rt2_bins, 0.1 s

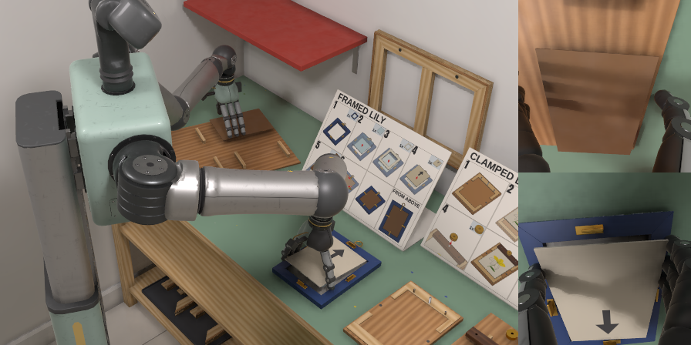R 475 -20 44, -14 0 -99, -47 88 6, 126, tips 0 -76 145, 23 69 147, 0 69 147, -23 69 147. L 419 710 43, 0 -1 -100, -13 99 -1, 126, tips 0 67 145, 23 -92 137, 0 -92 137, -23 -92 137. Base. Camera -1 -1373 1443, 20 77 -61, 97 -25 -1

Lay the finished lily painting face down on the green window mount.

0 129 128 127 128 128 128 27 128 128 128 128 128 128 128 128 128 128 128 128 129 128 126 128 128 128 0 128 128 128 128 128 128 128 128 128 128 128 128 128 128 128
